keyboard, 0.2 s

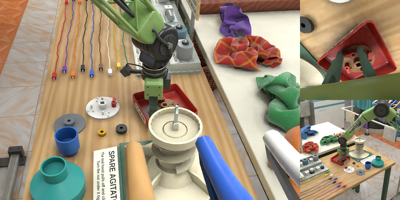R 15 652 741, 0 100 0, 3 0 100, 39. Camera 665, 1 64 77, 100 -1 0

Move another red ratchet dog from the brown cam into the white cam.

> r1 x10
